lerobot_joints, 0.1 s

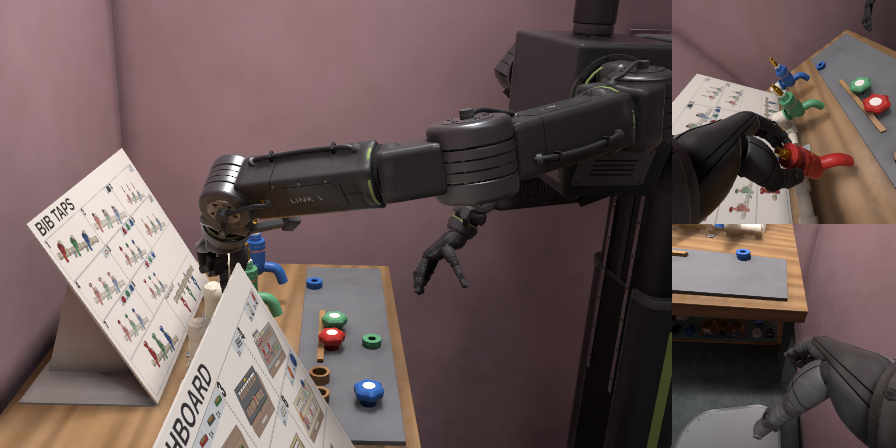R joints -54 3 10 136 24 -55 31, 207 -198 -25, -3 54 -84, 84 -44 -31, 81, tips 13 -10 103, 18 89 104, 3 90 105, -11 90 102, -24 88 86. L joints 84 34 -99 60 125 -58 -66, 615 170 141, 0 3 -100, -20 98 3, 29, tips 15 -17 105, 21 -60 105, 6 -58 106, -8 -34 48, -18 -34 43. Torso joints 757. Camera 573 1100 570, -11 -94 -33, -99 10 3
{"right_j1.pos": -54.1, "right_j2.pos": 2.6, "right_j3.pos": 9.9, "right_j4.pos": 136.2, "right_j5.pos": 24.1, "right_j6.pos": -54.9, "right_j7.pos": 30.7, "right_grip.pos": 100, "right_thumb_x.pos": 12.6, "right_thumb_y.pos": -10.4, "right_thumb_z.pos": 103.3, "right_index_x.pos": 17.7, "right_index_y.pos": 89.0, "right_index_z.pos": 104.3, "right_middle_x.pos": 3.3, "right_middle_y.pos": 89.6, "right_middle_z.pos": 105.3, "right_ring_x.pos": -10.5, "right_ring_y.pos": 89.9, "right_ring_z.pos": 102.2, "right_little_x.pos": -23.7, "right_little_y.pos": 87.8, "right_little_z.pos": 85.8, "left_j1.pos": 84.2, "left_j2.pos": 34.2, "left_j3.pos": -99.0, "left_j4.pos": 59.7, "left_j5.pos": 124.6, "left_j6.pos": -58.2, "left_j7.pos": -65.9, "left_grip.pos": 36, "left_thumb_x.pos": 15.2, "left_thumb_y.pos": -17.4, "left_thumb_z.pos": 104.6, "left_index_x.pos": 20.5, "left_index_y.pos": -60.5, "left_index_z.pos": 105.3, "left_middle_x.pos": 5.9, "left_middle_y.pos": -57.8, "left_middle_z.pos": 105.5, "left_ring_x.pos": -7.6, "left_ring_y.pos": -34.4, "left_ring_z.pos": 48.1, "left_little_x.pos": -18.4, "left_little_y.pos": -34.2, "left_little_z.pos": 43.4, "t1.pos": 757.3}

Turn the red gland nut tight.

{"right_j1.pos": -54.0, "right_j2.pos": 2.6, "right_j3.pos": 9.8, "right_j4.pos": 135.7, "right_j5.pos": 24.1, "right_j6.pos": -54.7, "right_j7.pos": 30.6, "right_grip.pos": 100, "right_thumb_x.pos": 12.5, "right_thumb_y.pos": -10.3, "right_thumb_z.pos": 103.3, "right_index_x.pos": 17.8, "right_index_y.pos": 89.0, "right_index_z.pos": 104.3, "right_middle_x.pos": 3.3, "right_middle_y.pos": 89.6, "right_middle_z.pos": 105.3, "right_ring_x.pos": -10.6, "right_ring_y.pos": 89.9, "right_ring_z.pos": 102.2, "right_little_x.pos": -23.7, "right_little_y.pos": 87.8, "right_little_z.pos": 85.8, "left_j1.pos": 94.4, "left_j2.pos": 40.4, "left_j3.pos": -115.6, "left_j4.pos": 80.5, "left_j5.pos": 105.7, "left_j6.pos": -32.1, "left_j7.pos": -13.4, "left_grip.pos": 45, "left_thumb_x.pos": 13.2, "left_thumb_y.pos": -15.4, "left_thumb_z.pos": 104.6, "left_index_x.pos": 19.5, "left_index_y.pos": -64.5, "left_index_z.pos": 105.3, "left_middle_x.pos": 5.8, "left_middle_y.pos": -63.3, "left_middle_z.pos": 105.6, "left_ring_x.pos": -7.6, "left_ring_y.pos": -33.4, "left_ring_z.pos": 50.1, "left_little_x.pos": -17.4, "left_little_y.pos": -33.2, "left_little_z.pos": 46.4, "t1.pos": 759.2}
